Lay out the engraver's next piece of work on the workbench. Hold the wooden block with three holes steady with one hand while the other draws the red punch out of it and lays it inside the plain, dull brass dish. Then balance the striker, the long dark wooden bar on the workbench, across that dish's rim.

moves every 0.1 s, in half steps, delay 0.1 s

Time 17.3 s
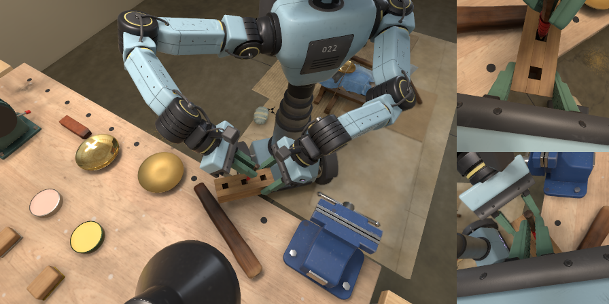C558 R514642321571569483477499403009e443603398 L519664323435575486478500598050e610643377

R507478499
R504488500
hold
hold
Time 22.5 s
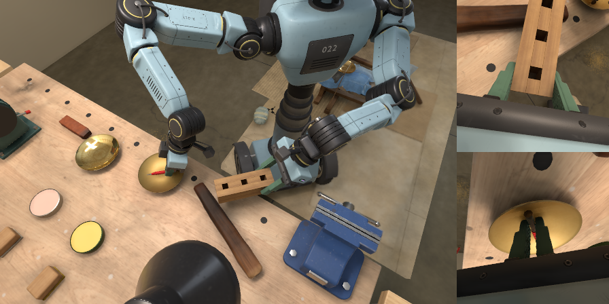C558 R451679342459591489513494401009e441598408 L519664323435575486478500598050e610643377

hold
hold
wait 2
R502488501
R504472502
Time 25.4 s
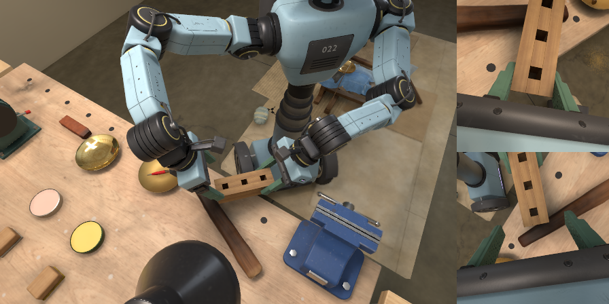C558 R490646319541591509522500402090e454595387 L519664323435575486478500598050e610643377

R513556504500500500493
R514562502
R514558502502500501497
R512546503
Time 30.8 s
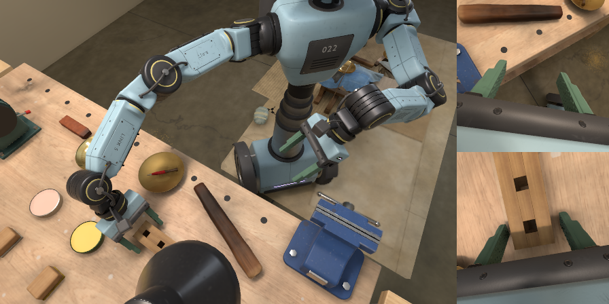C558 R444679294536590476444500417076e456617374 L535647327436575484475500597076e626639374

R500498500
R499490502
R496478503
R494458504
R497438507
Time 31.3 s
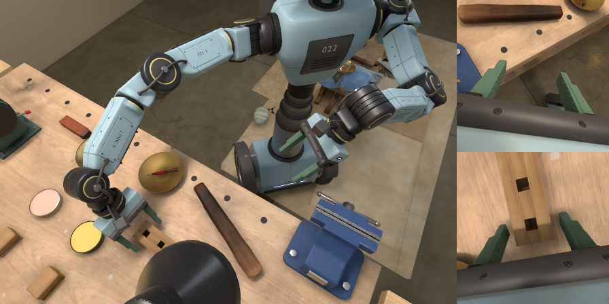C558 R443675295536590476444500417076e456616374 L535647327436575484475500597076e626639374

R513430511502504501500
R534436512502510501503
R564460511500516500500
R587484513500520500504
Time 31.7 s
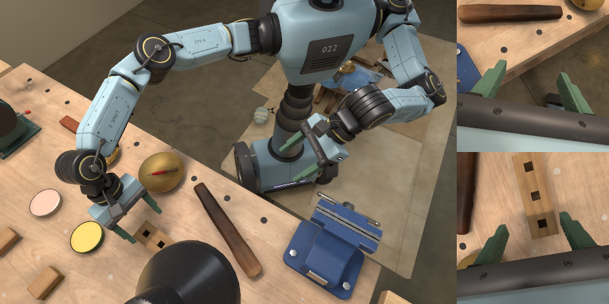C558 R449661297534591475440500420079e454607380 L535647327436575484475500597076e626638374

R600496515500524500500
R602498514500524500500
R602498514500522500500
R600498515501522498504e520458510
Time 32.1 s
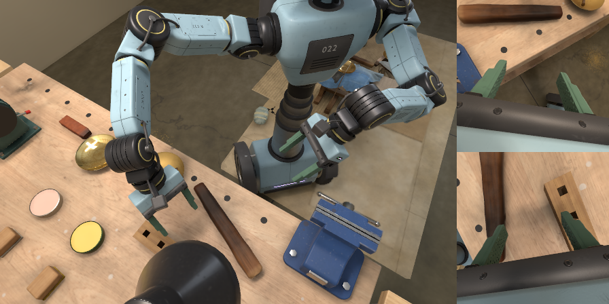C558 R470660299528591469427499432081e452596389 L535647327436575484475500597076e626639374

R591498513501522498500
R579498511499518497500
R558500508499512497500
R535500506500508500500
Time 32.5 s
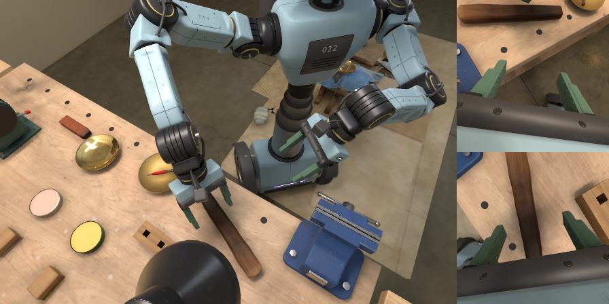C558 R489660302524590465418500443085e458586390 L535647327436575484475500597076e626638374

R514500502
hold
R500500500
hold
hold
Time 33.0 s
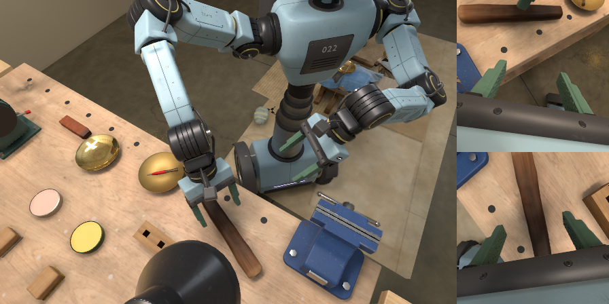C558 R492660302523590464416500445085e461583389 L535647327436575484475500597076e626639374

hold
R500500500
R501500498
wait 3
R503510499500500500497
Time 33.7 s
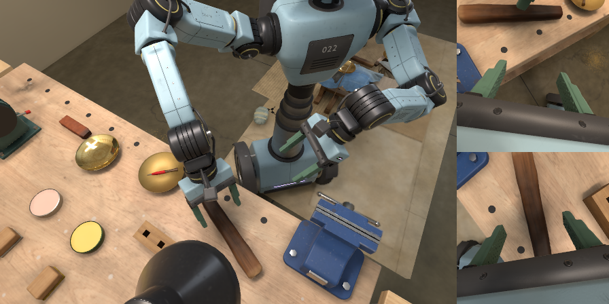C558 R493660302523590464416500445085e461584389 L535647327436575484475500597076e626639374

R504522497
R505540494500500500491
R506556492500500500483
R506562492
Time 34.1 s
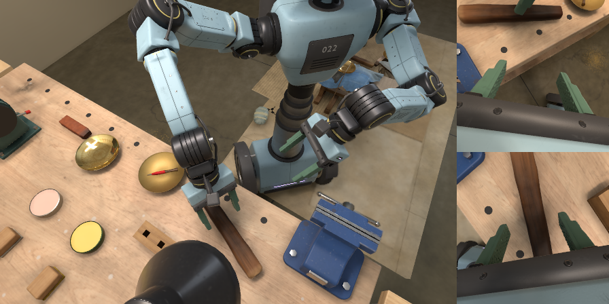C558 R493664301523591464416500445073e461585386 L535647327436575484475500597076e626639374

R506558492500500500497
R505544494
R503530495
R501514498
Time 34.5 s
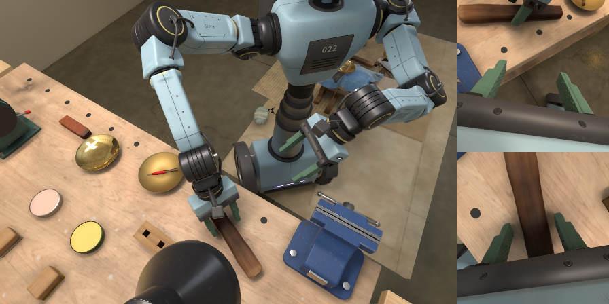C558 R495678299523591465416500445062e463590381 L535647327436575484475500597076e626639374

hold
hold
R500500500501498498460
R500500500501498498460
R498500499500500500460
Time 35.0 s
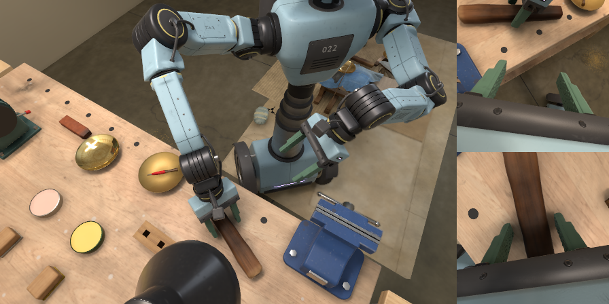C558 R495678299524591465417500445061e463591380 L535647327436575484475500597076e626638374

R500500500500500500460
R500500500500500500490
R500500500500500500490
R500500500500500500490
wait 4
R500488500
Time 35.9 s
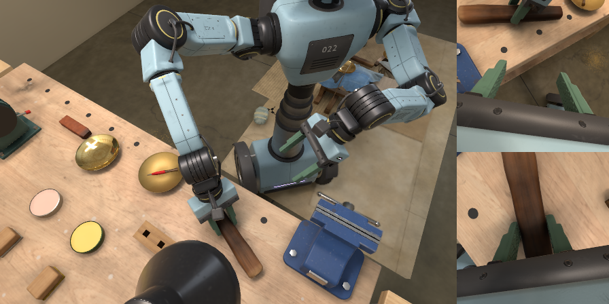C558 R495679299524591465417500445039e463591380 L535647327436575484475500597076e626639374

R500474500
R499450502
R495430506
R477430520
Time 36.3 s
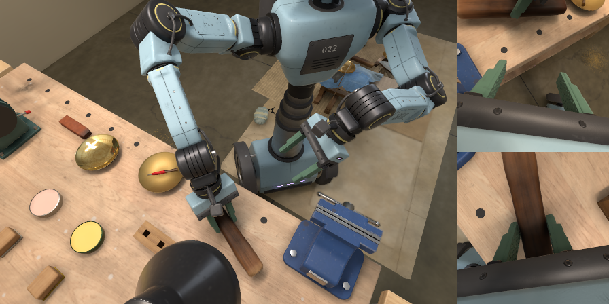C558 R494671299524591465417501445039e462589382 L535647327436575484475500597076e626639374

R456444536
R436468554500502500500
R427488565
R423500567
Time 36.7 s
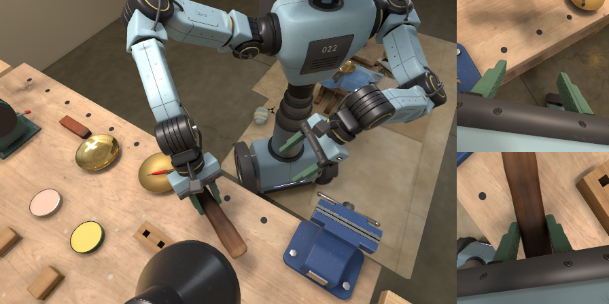C558 R484661309523591465416500445039e455586394 L535647327436575484475500597076e626639374

R422504569e458512578
R422508569
R422510569499502502500
R423512567
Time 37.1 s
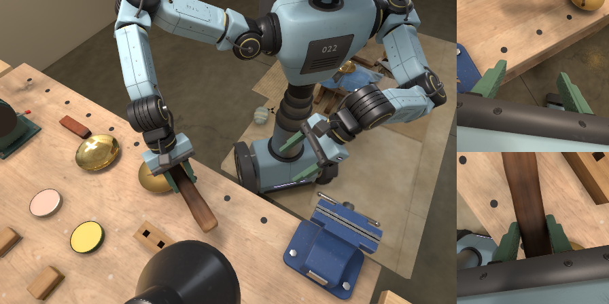C558 R467662324524590464416500445039e445589412 L535647327436575484475500597076e626638374

R423512567
R430514562
R438514555
R454508540
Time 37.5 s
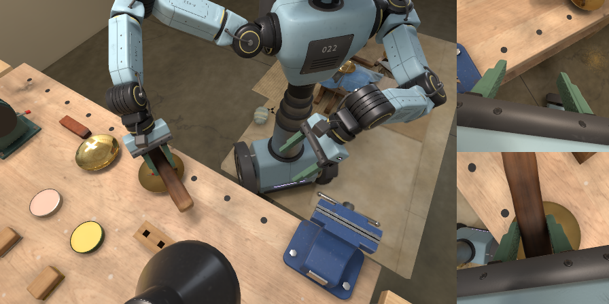C558 R452665338523590464416500445039e442591427 L535647327436575484475500597076e626639374

R473504525
R489502510
R496500503
hold
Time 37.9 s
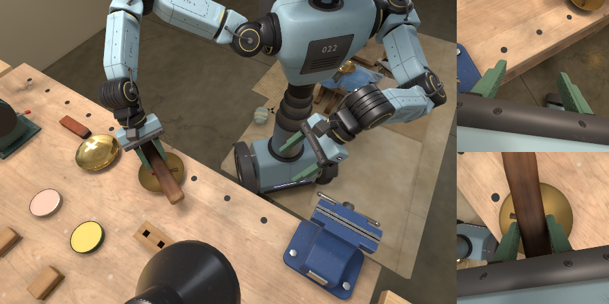C558 R446666342523591464416500446039e441592432 L535647327436575484475500597076e626639374

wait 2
R500500500
R501502498
R501504498
R501506498
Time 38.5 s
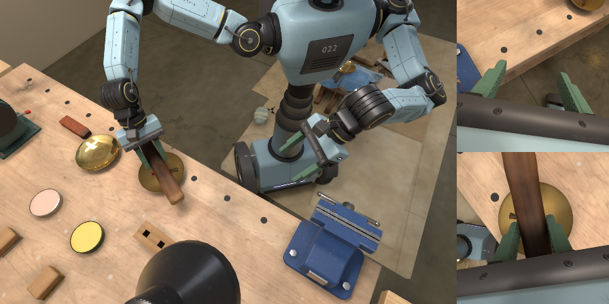C558 R446667342523591464416500446039e441592432 L535647327436575484475500597076e626638374

R503508499
R503508499
R503508499501500498500
R503510499
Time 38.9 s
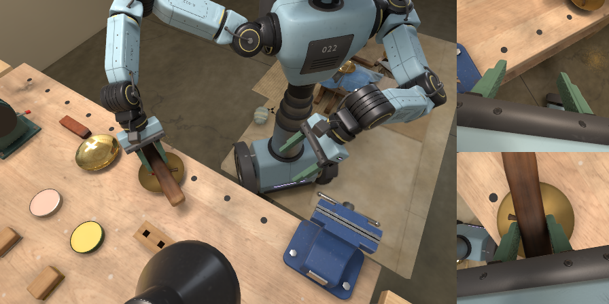C558 R447669342523591464416500446039e441592431 L535647327436575484475500597076e626638374

R501510498
R501508498
R501506498
R501508498
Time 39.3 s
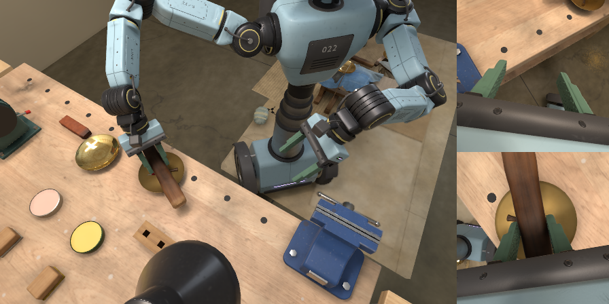C558 R447671341524591465416501446039e440594430 L535647327436575484475500597076e626638374

R500508500
R502508501
R502506501
R500498500
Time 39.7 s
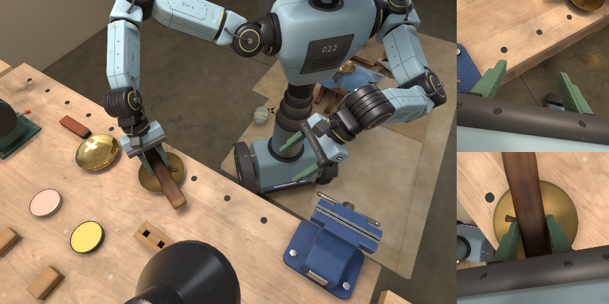C558 R447673341523590464416500446039e440594430 L535647327436575484475500597076e626638374

hold
R500498500
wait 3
R500500500500500500530
hold
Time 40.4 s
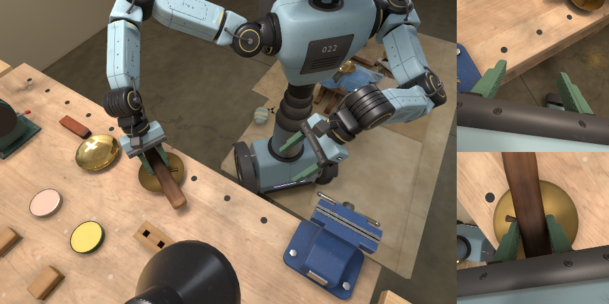C558 R447673341524591465416501446039e440594430 L535647327436575484475500597076e626638374

R502500501
hold
R500500500
hold
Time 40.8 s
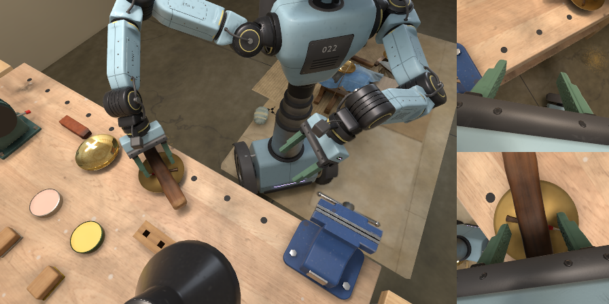C558 R447673341524591465416501446069e440594430 L535647327436575484475500597076e626638374

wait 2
R500498500
R500494500
R499482502
R498458504
R497438505
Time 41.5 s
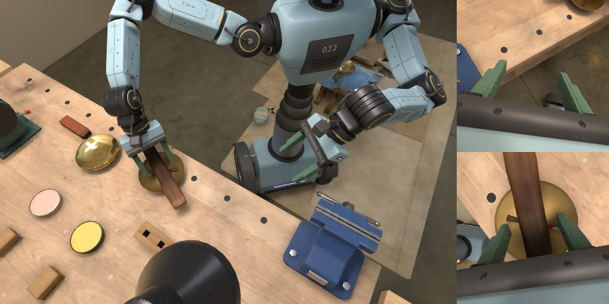C558 R447671341524591465416501446069e440594430 L535647327436575484475500597076e626639374

R500424509
R506418510
R514416511
R518426513
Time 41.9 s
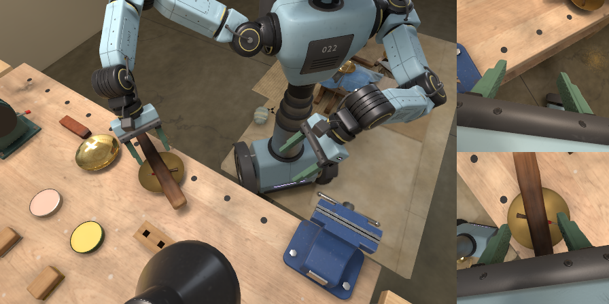C558 R447655343523590465416500446069e443588435 L535647327436575484475500597076e626638374

R513450511
R509472504
hold
R500498500
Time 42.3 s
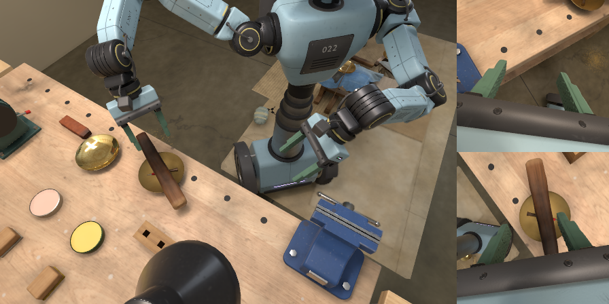C558 R450643345524591465416501446069e446585439 L535647327436575484475500597076e626638374

hold
hold
hold
hold
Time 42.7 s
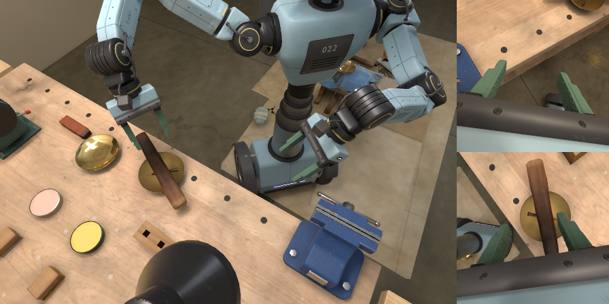C558 R450643345524591465416501446069e446585439 L535647327436575484475500597076e626638374

hold
hold
hold
hold
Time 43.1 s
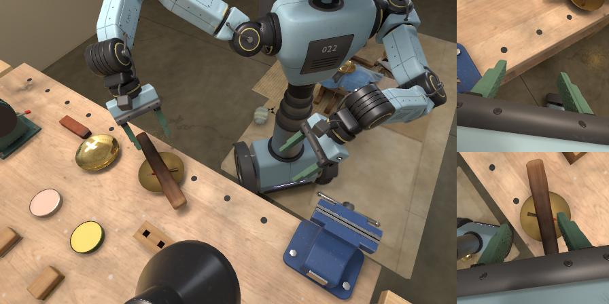C558 R450643345524591465416501446069e446585439 L535647327436575484475500597076e626638374

hold
hold
hold
hold
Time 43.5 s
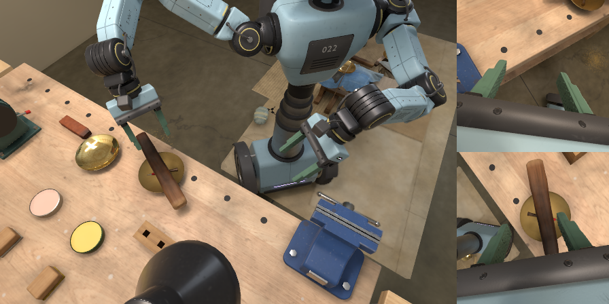C558 R450643345524591465416501446069e446585439 L535647327436575484475500597076e626638374

done
